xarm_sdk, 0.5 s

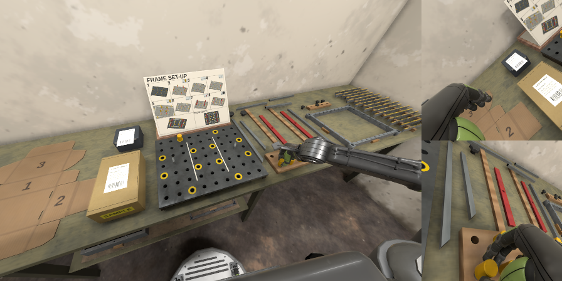R 419 -400 875, 0 0 -100, 90 -43 0, 17, tips 15 31 123, 24 64 125, 6 63 124, -10 40 62, -21 40 56. L 302 430 1179, 0 0 -100, -100 0 0, 96, tips 15 12 123, 21 -106 124, 4 -106 125, -13 -107 122, -28 -104 102. Base. Head -10 45. Camera 101 -14 1390, 70 -12 -71, -18 -98 0
right.set_servo_cartesian([418.7, -400.4, 874.5, -179.9, -0.3, 64.6])
right.set_gripper_position(153)
right.move_thumb(15.2, 31.2, 123.3)
right.move_index(23.9, 64.3, 125.3)
right.move_middle(6.1, 62.5, 124.4)
right.move_ring(-9.7, 40.1, 62.0)
right.move_little(-20.9, 39.8, 55.9)
left.set_servo_cartesian([301.7, 429.6, 1179.0, -180.0, 0.1, -90.0])
left.set_gripper_position(850)
left.move_thumb(15.1, 12.0, 123.1)
left.move_index(21.1, -105.7, 124.2)
left.move_middle(4.0, -106.2, 125.3)
left.move_ring(-12.5, -106.9, 121.5)
left.move_little(-28.1, -104.4, 102.2)
base.move(0.0, 0.0, 0.0)
head.move(-10.1, 44.9)

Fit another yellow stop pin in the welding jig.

right.set_servo_cartesian([432.7, -386.9, 955.6, -180.1, -0.3, 66.7])
right.set_gripper_position(23)
right.move_thumb(16.6, 43.9, 119.6)
right.move_index(22.1, 54.8, 122.3)
right.move_middle(6.2, 57.9, 122.5)
right.move_ring(-9.7, 40.6, 57.8)
right.move_little(-21.3, 40.9, 52.1)
left.set_servo_cartesian([301.2, 429.7, 1179.1, -180.0, 0.0, -90.0])
head.move(-10.0, 44.9)
